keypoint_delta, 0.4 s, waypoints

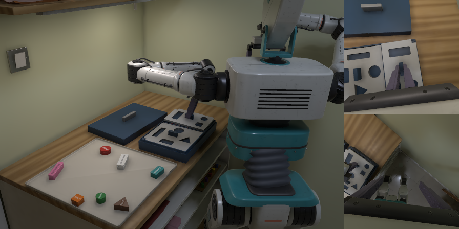R 419 429 1370, 0 100 0, 100 0 2, 128. L 96 638 1360, -24 95 18, 47 -5 88, 13. Base. Camera 1523, 1 42 91, 100 -2 0

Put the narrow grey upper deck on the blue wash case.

R500500500 L499507507499503482504500492 B500500500
